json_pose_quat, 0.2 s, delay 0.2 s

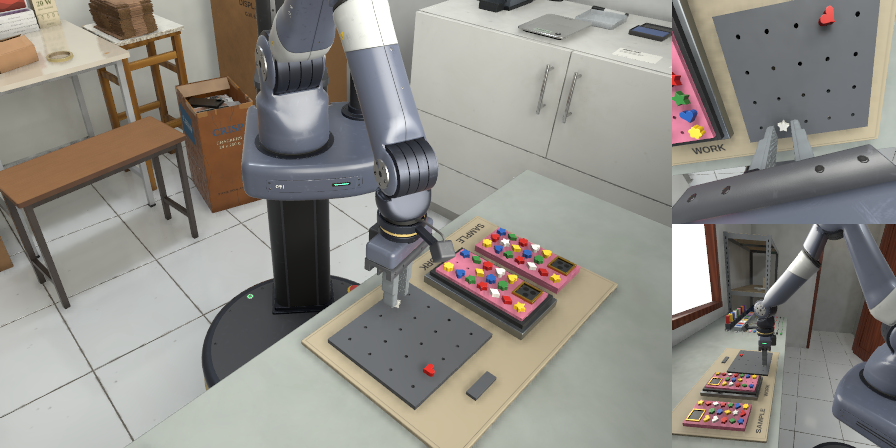R 477 146 864, 0 0 -100, 74 -67 0, 22. Base. Camera 1116 5 1470, -80 6 -59, 8 100 -1
{"arm": {"position": [0.477, 0.146, 0.864], "rotation": [0.000, -0.915, -0.404, 0.000], "gripper": 0.022}, "base": [0.000, 0.000, 0.000]}

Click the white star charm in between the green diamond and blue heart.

{"arm": {"position": [0.477, 0.147, 0.855], "rotation": [0.000, -0.917, -0.400, 0.001]}}
